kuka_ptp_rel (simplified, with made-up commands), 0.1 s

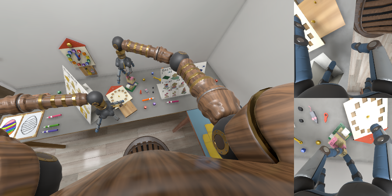R joints 10 72 -82 70 70 -91 8, 763 62 184, 0 -1 -100, 63 78 0, 11, tips 0 -16 178, 116 0 177, 0 14 178, -116 0 177. L joints 59 83 -124 137 59 -73 131, 413 221 103, 0 0 -100, -68 -73 0, 80, tips 0 49 179, 143 0 160, 0 -50 179, -146 0 158. Torso joints 390. Base. Camera 103 -9 857, 48 -9 -87, -18 -98 0

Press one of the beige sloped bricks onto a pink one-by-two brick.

R: PTP_REL {A1 0.09, A2 -0.02, A3 0.00, A4 0.09, A5 -0.02, A6 -0.02, A7 -0.01}
R: GRIP(0.0)
L: GRIP(79.0)
